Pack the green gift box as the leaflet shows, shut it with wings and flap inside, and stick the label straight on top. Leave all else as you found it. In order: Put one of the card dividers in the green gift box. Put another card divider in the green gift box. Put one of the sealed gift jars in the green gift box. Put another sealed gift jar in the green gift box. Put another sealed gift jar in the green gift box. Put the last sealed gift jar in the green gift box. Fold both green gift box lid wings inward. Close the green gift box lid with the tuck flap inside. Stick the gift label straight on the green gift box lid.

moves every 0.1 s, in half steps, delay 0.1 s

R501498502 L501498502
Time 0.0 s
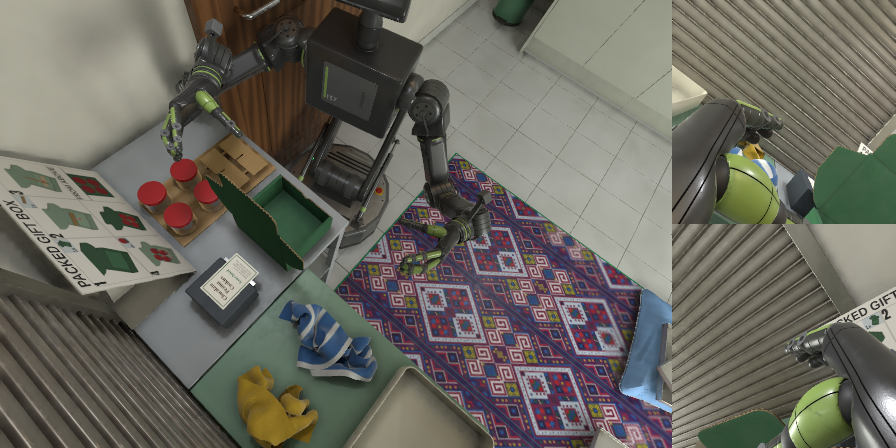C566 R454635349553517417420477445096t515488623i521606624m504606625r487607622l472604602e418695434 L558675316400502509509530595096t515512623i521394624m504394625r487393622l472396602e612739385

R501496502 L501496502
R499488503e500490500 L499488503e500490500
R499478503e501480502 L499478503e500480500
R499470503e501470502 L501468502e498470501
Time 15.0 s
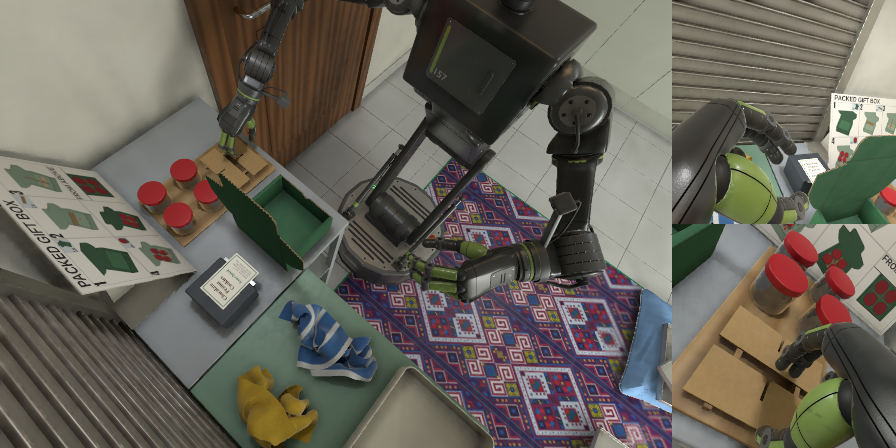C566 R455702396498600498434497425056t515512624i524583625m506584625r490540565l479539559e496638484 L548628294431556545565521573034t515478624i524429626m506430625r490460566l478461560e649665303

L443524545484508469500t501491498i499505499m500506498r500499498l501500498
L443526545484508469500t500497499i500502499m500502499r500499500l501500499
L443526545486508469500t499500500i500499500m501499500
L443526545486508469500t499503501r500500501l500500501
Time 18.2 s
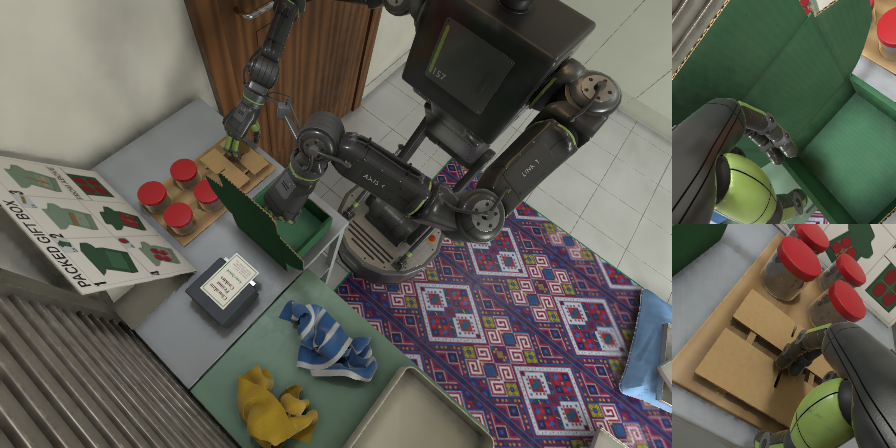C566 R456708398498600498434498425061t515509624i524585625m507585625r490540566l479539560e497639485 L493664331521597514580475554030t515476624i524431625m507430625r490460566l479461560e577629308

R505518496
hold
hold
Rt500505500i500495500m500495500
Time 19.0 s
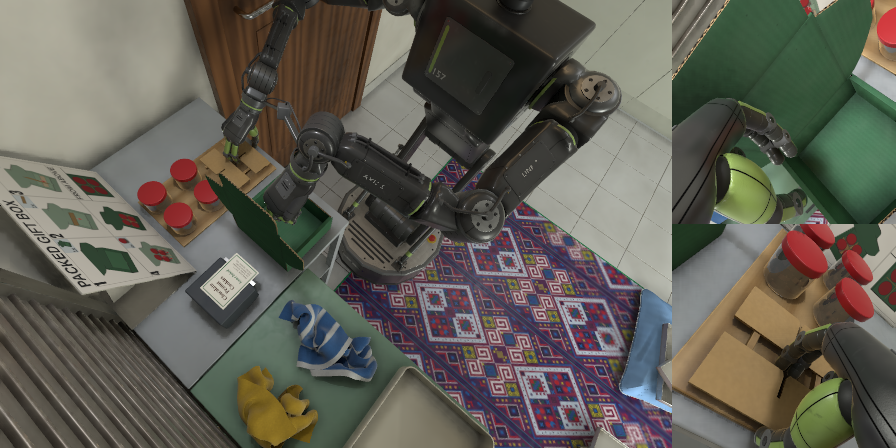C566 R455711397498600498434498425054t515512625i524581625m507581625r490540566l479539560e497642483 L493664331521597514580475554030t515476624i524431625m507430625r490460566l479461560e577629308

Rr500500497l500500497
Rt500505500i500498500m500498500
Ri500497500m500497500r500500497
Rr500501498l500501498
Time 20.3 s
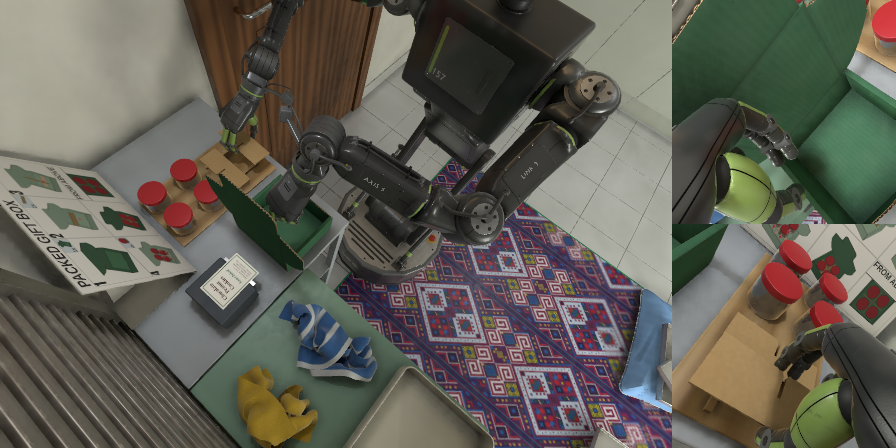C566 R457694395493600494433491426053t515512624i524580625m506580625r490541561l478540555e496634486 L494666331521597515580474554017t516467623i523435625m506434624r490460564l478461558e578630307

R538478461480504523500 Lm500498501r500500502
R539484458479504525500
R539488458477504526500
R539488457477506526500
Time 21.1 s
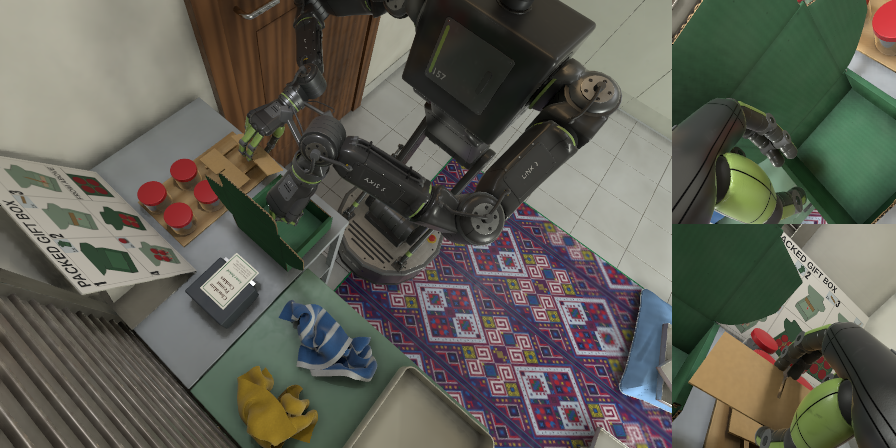C566 R469685378458584466439447441053t515512624i524580625m506580625r490541561l478540555e506656483 L494666331521597515580474554026t515474624i524432625m506432625r490460566l478461560e578630307

R537490457477506526500
R538492455477506528500e556558478
R539494450477506528500e556554472
R540496448477506528500e557548468
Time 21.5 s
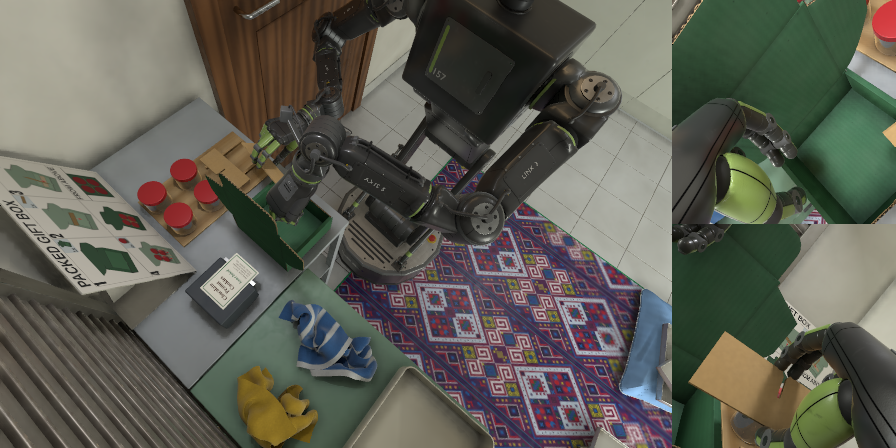C566 R477682369441567455450426455053t515512624i524580625m506580625r490541561l478540555e519673475 L494666331521597515580474554026t515474624i524432625m506432625r490460566l478461560e577630307

R544498447477506528500e553542463
R545500444477506528500e543534457
R544502440477506526500
R542504441477504526500
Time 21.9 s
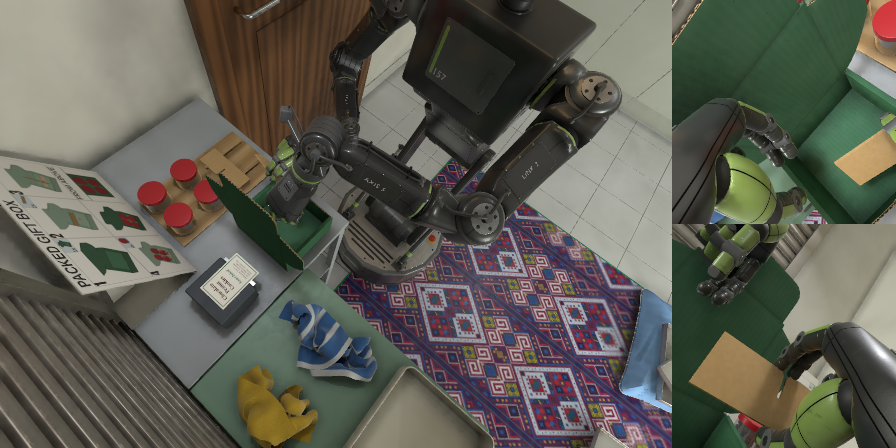C566 R485681357427545449465411471053t515512624i524580625m506580625r490541561l478540555e532685462 L494666331521597515580474554026t515474624i524432625m506432625r490460566l478461560e577630307

R535502451482504522500
R527502465488504516500
R517502480492502509500
hold
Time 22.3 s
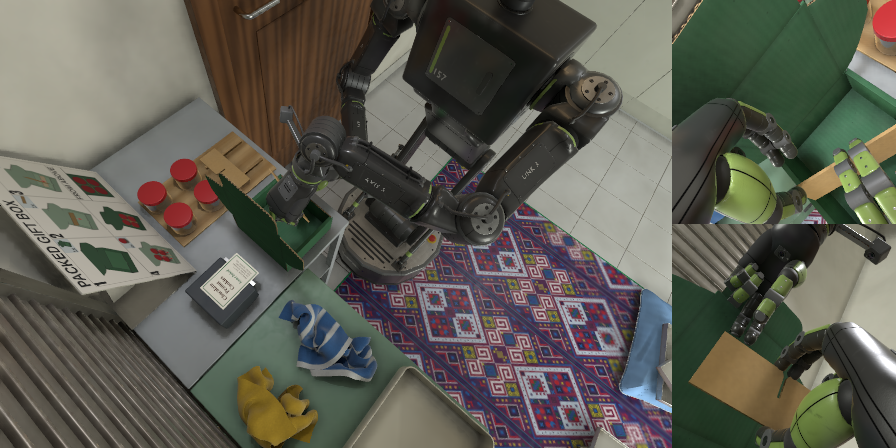C566 R492681346420526446479403485053t515512624i524580625m506580625r490541561l478540555e537690450 L494666331521597515580474554026t515474624i524432625m506432625r490460566l478461560e577630308

hold
hold
hold
hold
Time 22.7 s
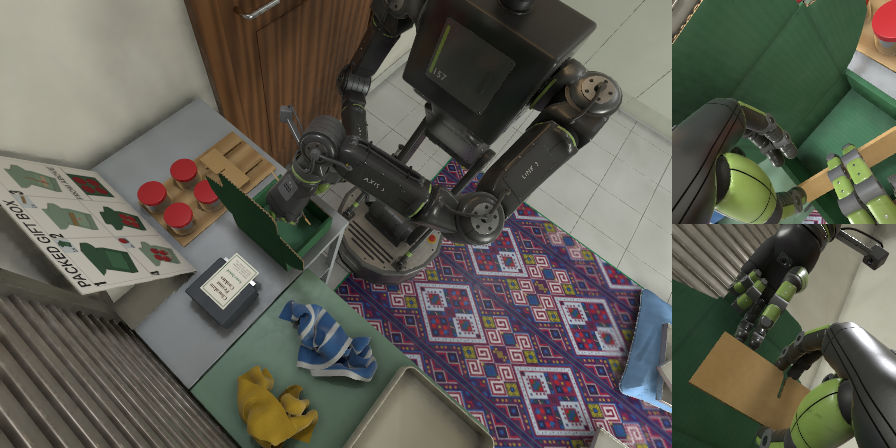C566 R493681345419524446480403487053t515512624i524580625m506580625r490541561l478540555e537690449 L494666332521597515580474554026t515474624i524432625m506432625r490460566l478461560e577630308

R501500502t501505500i499498500 L508502498
hold
hold
hold
L508520506499500496500t500495500i500504500m500505500
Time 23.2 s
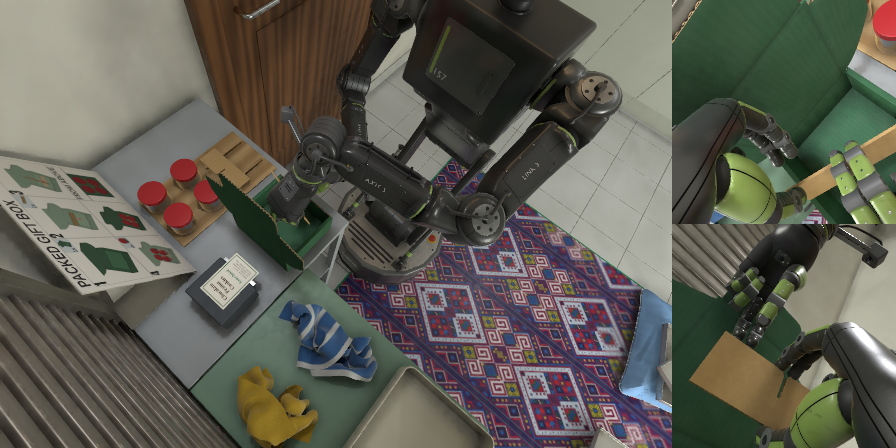C566 R492680346419524446480403487053t516513624i523581626m506580625r490541561l478540555e537690449 L494666331521597515580474554026t515474624i524432625m506432625r490460566l478461560e578631307

L511538509500498492500
L511540509500498494500
L511532507i500499500m500501500
L509520503t501493498i500502499m500503499r500500499l501500499
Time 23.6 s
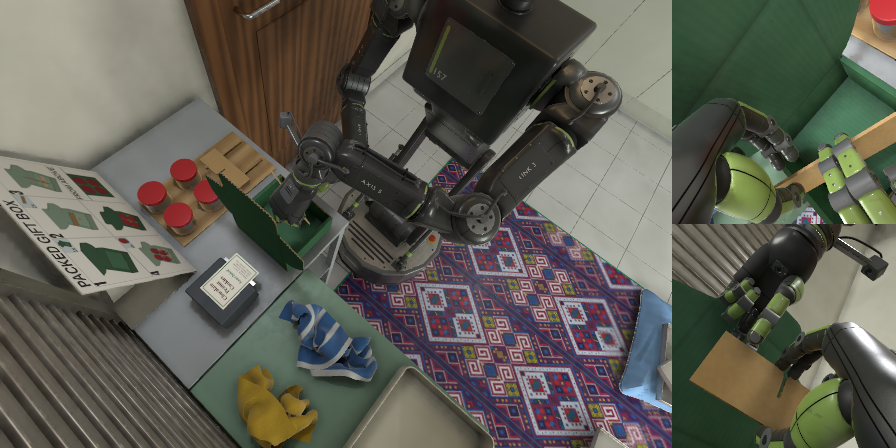C566 R492680346419524446480403487053t516513624i523581626m506580625r490541561l478540555e537690449 L496672333525596515579471554018t515469624i524436625m506437625r490460566l478461560e577633309

L506508500500500500500t500498499i500501500m500501500r499500500l501500500
Lt501493498i500503500m500503499r500500498l501500499
Lt499499501i500502501m500503501r500500501l500500501
Li500503500m500504500
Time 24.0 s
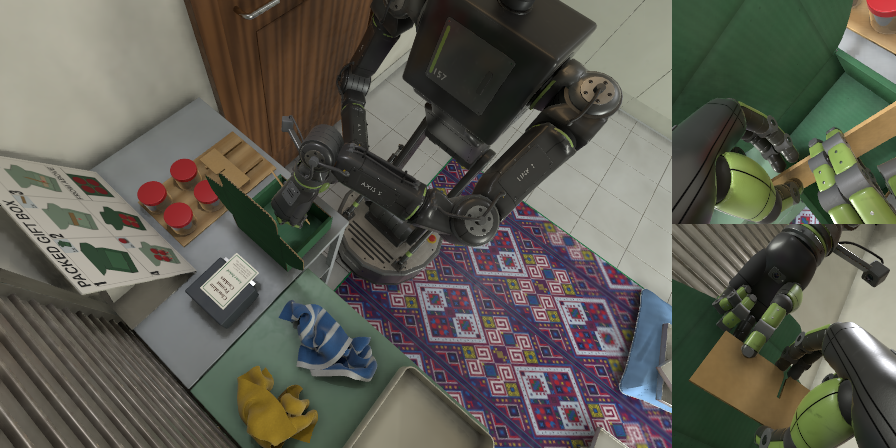C566 R492680346419524446480403487053t516513624i523581626m506580625r490541561l478540555e537690449 L496675333526596515579471554012t516465623i524437625m506439625r490460566l479461559e578635309

L504500499i500504500m500504500r500500501
Lt500497500i500505500m500505500
Lt500496500m500504500
Rt499504500i500498500 Lt500496500i500504500m500504500
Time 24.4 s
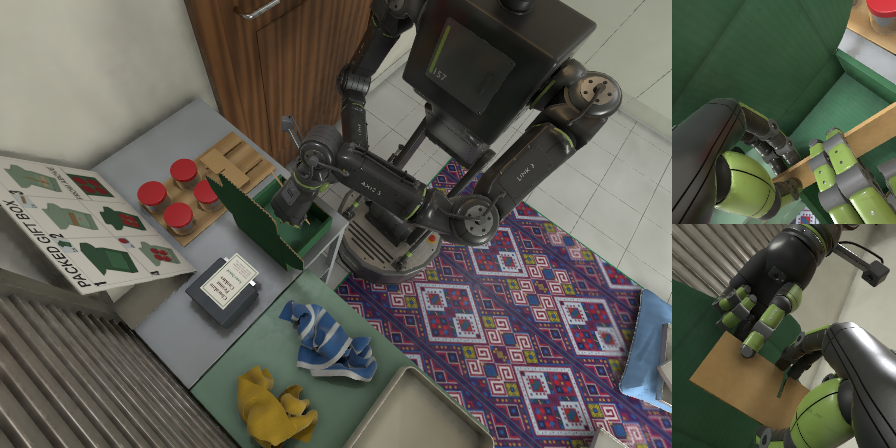C566 R492680346419524446480403487053t516513624i523581626m506580625r490541561l478540555e537690449 L496675333526596515579471554004t515463624i524442625m506445625r490460566l479461560e578635309

Lt500498500i500505500m500504500
Lt500501500i500505500m499500500
Lt500499500m500501500
Lt501492498i499501499m500503498r500500499l500500499
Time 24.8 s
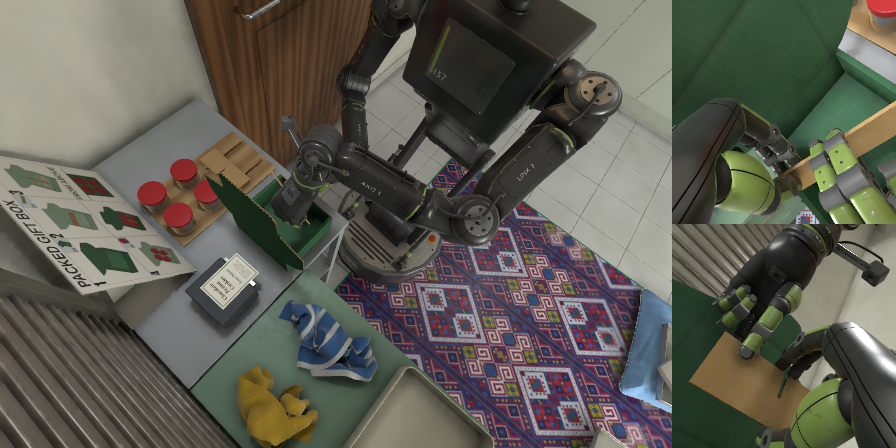C566 R492680346419524446480403487053t515512625i523581626m506580625r490541561l478540555e537690449 L496675333526596515579471554001t515463625i524446626m506447626r490460566l479461560e578635309

Lt502484495i499504498m500507497r500500497l500500497
Lt502481493i498506497m499509496l501500497
Lr500500497
Li498508497m499510495r500500497l501499497
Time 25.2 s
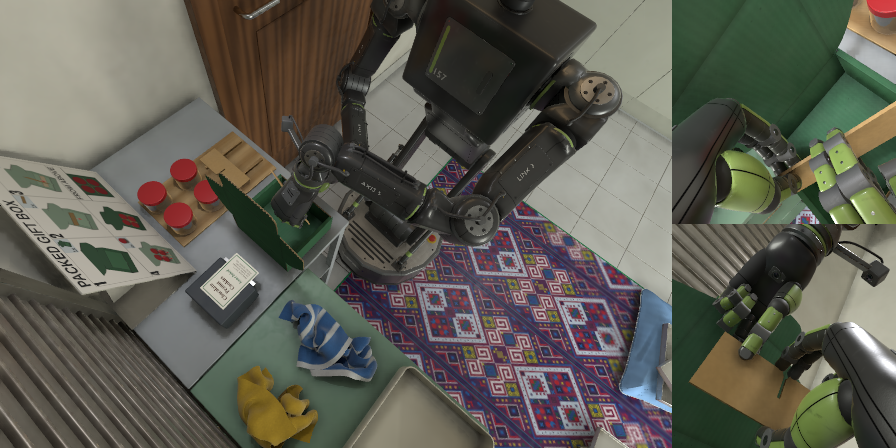C566 R492680346419524446480403487053t515512625i523581626m506580626r490541561l478540555e537690449 L496675333526596515579471554000t515460624i524447625m507447626r490460564l479461558e578635309

hold
Lr500500497
Li499507497r500500497l500500498
Rt500503500
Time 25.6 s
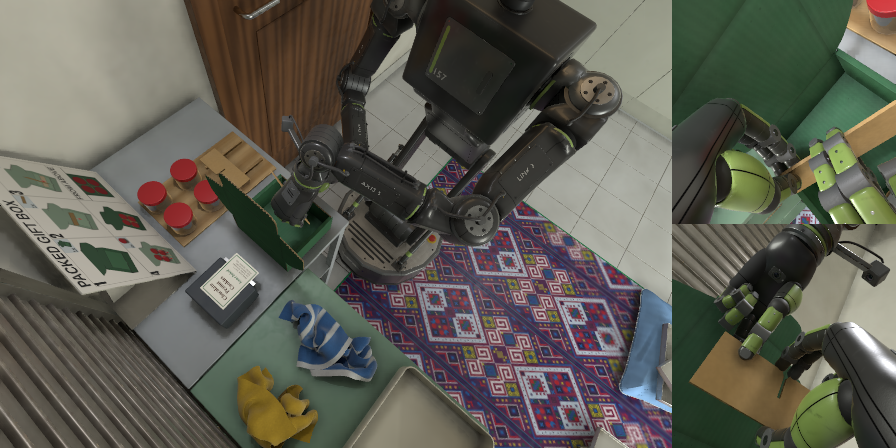C566 R492680346419524446480403487053t515512625i523581626m506580626r490541561l478540555e537690449 L496675333526596515579471554000t515460624i523447625m507447625r490460561l479460555e578635309

Rt500501500i500499500m500499500 Lr500499497l500500498
Rt500499500i500501500m500501500
Rt500497500i500504500m500504500
Rt500495500i500506500m500506500 Lr500499499l500499499
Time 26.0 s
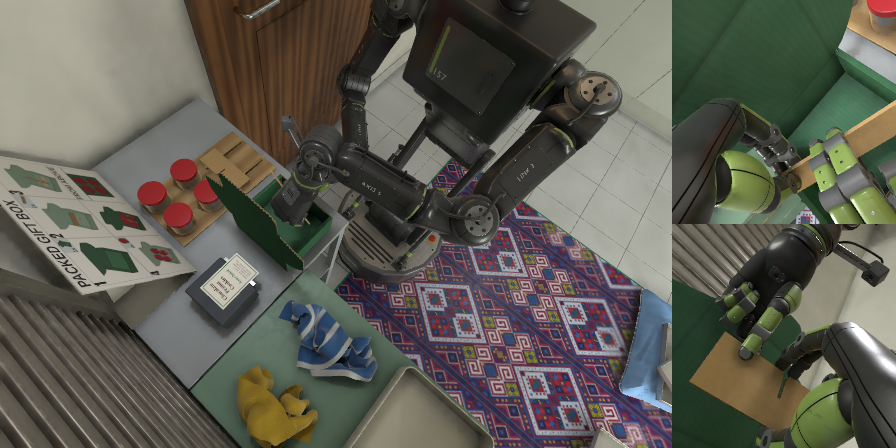C566 R492680346419524446480403487055t515511625i523581626m506581626r490541561l478540555e537690449 L496675333526596515579471554000t515460624i524447625m507447625r490459557l479460552e578635309

Rt500495500m500506500r500500502l500500502
hold
Lr499499499l500499499
R507500502r500500502l500500502
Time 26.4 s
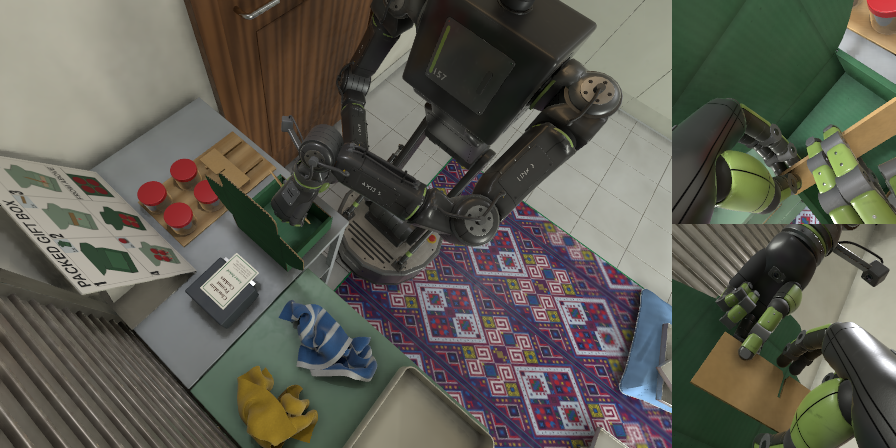C566 R492680346419524446480403487066t515507625i523587626m506587626r490541563l478540557e537690449 L496675333526596515579471554000t515460624i524447625m507447625r490458557l478459552e578635309

R521496514
R532492528502500499500r499500502
R515492541508498493500l501499501
R485498553512496486500r500499501 L504502501498500501500
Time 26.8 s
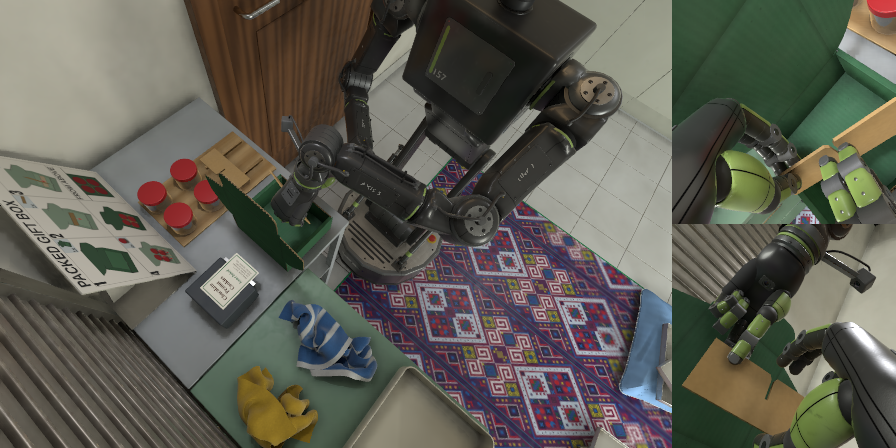C566 R496679350420526446479403485066t515506625i523587626m506588626r490541565l478540559e538690452 L496675333526596515579471554000t515460624i524447625m507447625r490458556l478458551e578635309

R452502563516496478500 L504508499495496504500
R430504566523496474500t500499500i500501500e446448596 L503518497493492511500
R429502560525494473500t501504500i500499500m500498500r500500499l500500499e432438590 L505528494490486516500
R436502551523494472500t500503500i500498500m500497500r500500501l500500501e428430579 L505532494487482519500
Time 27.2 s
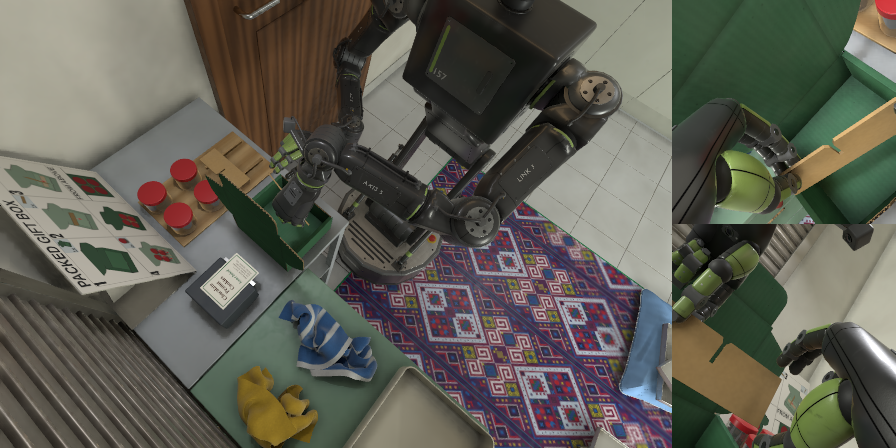C566 R484680364428547449464412470067t515506625i523587626m506588626r490540566l479539559e533684468 L496677333520597511578477559000t515460624i524447625m507447625r490458556l478458551e578636308

R445504540525494471500i500499500m500498500r499500500l500500499e426424565 L505534496485482519500
R451504530525494473500i500499500m500499500r500500501l500500501e422418551 L505536496484482522500
R455506522525496471500t500503500i500499500m500498500r500500499l500500499e423414543 L505544494485484519500
R456506520525496471500t500499500i500501500m500499500r500500501l500500501e427410535 L503550497488486516500
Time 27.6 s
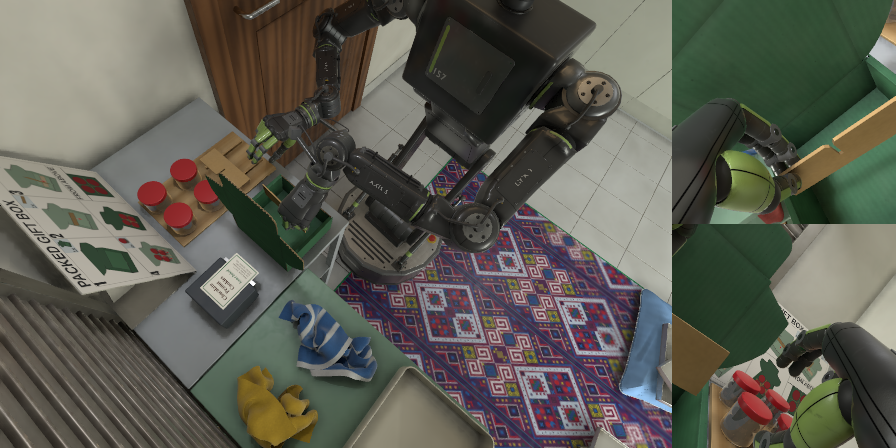C566 R472682373443570457449429452062t515509625i523586626m506585626r490540566l479539559e518670479 L496685332504600501570496571000t515460624i524447625m507447625r490458556l478458551e582641308

R456508520525494471500t500504500i500499500m500497500r500500499l500500499e434406531 L503554497491490513500
R456508520525494471500t500499500m500501500r500500501l500500501e441404527 L504558499494494508500
R458506519523496472500e452408519 L504550499
R455508518525496471500 L504540501
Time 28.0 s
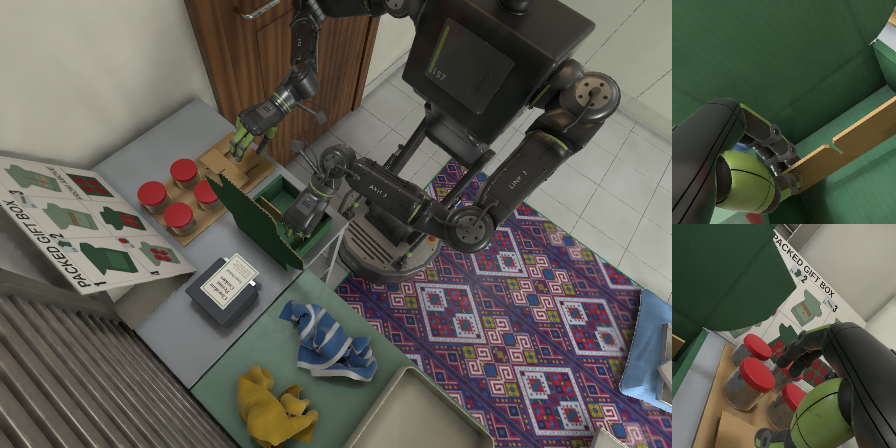C566 R463684378462587469439451438059t515511625i523585626m506584626r490540566l478539559e503654482 L495697331496600495565506575000t515460624i524447625m507447625r490458556l478458551e584648310

R455508518525494471500l501500500 L506526498
R455510518525494471500 L504510499
R455514518525494471500
R458522513521494473500
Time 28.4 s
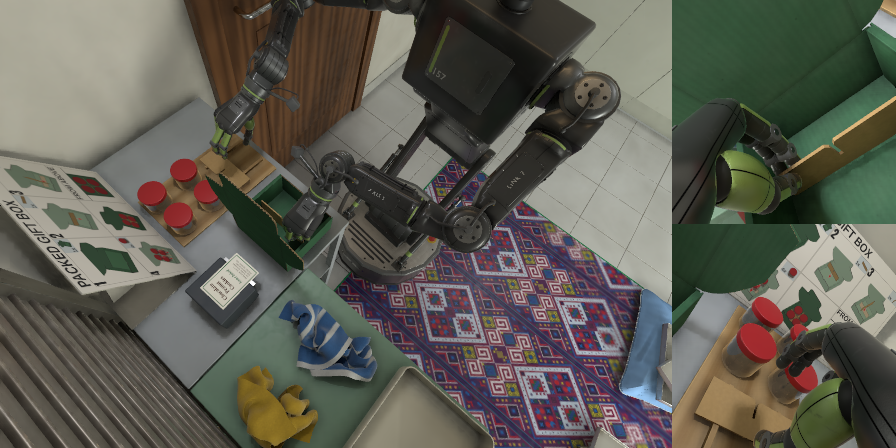C566 R452687383483598487434478428061t515509625i523585626m506585626r490540567l479539560e495641480 L495701331496600495565506575000t515460624i524447625m507447625r490458556l478458551e584650311

R460546500516496478500
R465568488512496486500
R476570482508498491500
R486556483
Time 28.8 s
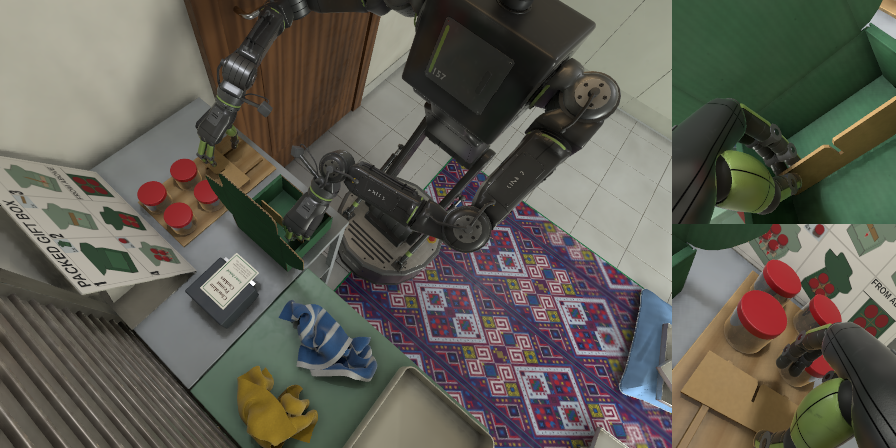C566 R443698383498600498434497425061t515509625i523585626m506585626r490540567l479539560e491643472 L495701331496600495566506575000t515460624i524447625m507447625r490458556l478458551e584650311

R499530490
hold
hold
R506502498
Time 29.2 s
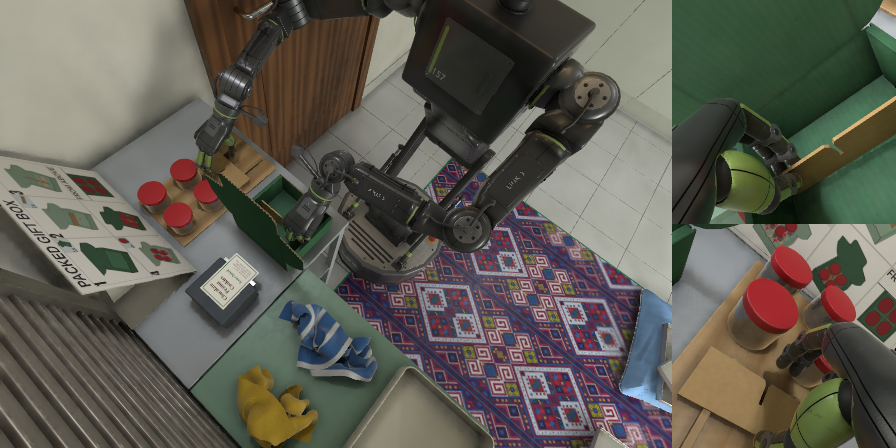C566 R442703382498600498434498425061t515509625i523585626m506585626r490540567l479539560e491647468 L495701331496600495566506575000t515460624i524447625m507447625r490458556l478458551e584650311

R506504498 Lt501484494i498505498m498509496r500499500
R506514498 L504506499503502497500t501487496i499504499m499507497
R506524498 L504508499505504494500t501490496i499503499m499506497
R506526498 L504510499503504497500t500491497i500503499m500505497
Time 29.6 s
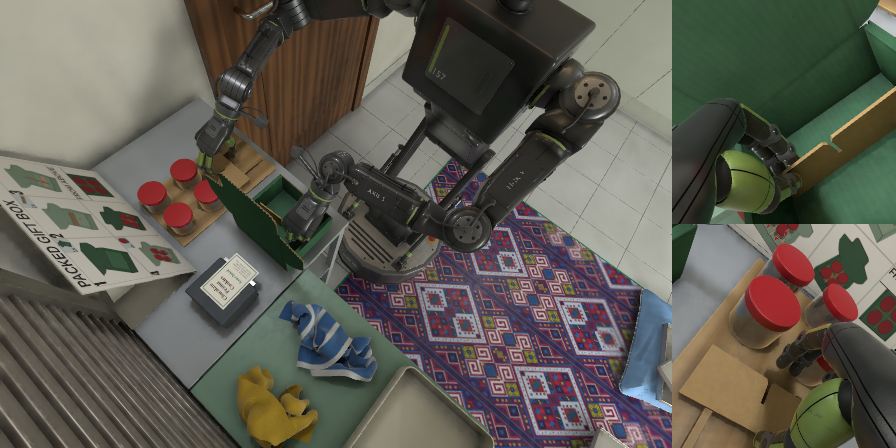C566 R442705382498600498434498425061t515509625i523585626m506585626r490540567l479539560e491648468 L495702331498600497566504575000t515460624i524446626m506448626r490457556l478458551e584650311

R506522498 L504512499502502499500t500493498i499503499
R506522498 L504514499i499502499m499504498r500500501l501501501
R506520498 L504512499t500493498r500501501
R506512498 L504508501t500494498m499503499r500501502l501501502
